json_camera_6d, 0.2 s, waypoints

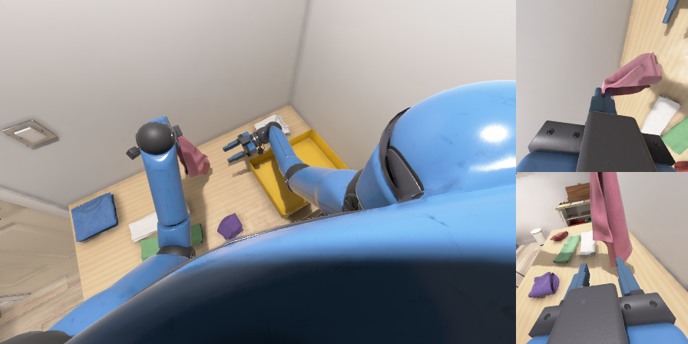R -131 -78 869, -89 46 7, -40 -84 37, 50. L -295 -127 652, -29 -23 93, 31 89 32, 3. Base. Camera 931, 0 -45 -89
{"right": {"position": [-0.131, -0.078, 0.869], "rotation": [-0.232, -0.302, -0.925, -0.400, -0.837, 0.374], "gripper": 0.050}, "left": {"position": [-0.295, -0.127, 0.652], "rotation": [0.905, -0.383, 0.187, 0.313, 0.895, 0.319], "gripper": 0.003}, "base": [0.000, 0.000, 0.000]}

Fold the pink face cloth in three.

{"right": {"position": [-0.131, -0.078, 0.869], "rotation": [-0.232, -0.302, -0.925, -0.400, -0.837, 0.374], "gripper": 0.050}, "left": {"position": [-0.295, -0.127, 0.652], "rotation": [0.905, -0.383, 0.187, 0.312, 0.894, 0.320], "gripper": 0.005}, "base": [0.000, 0.000, 0.000]}
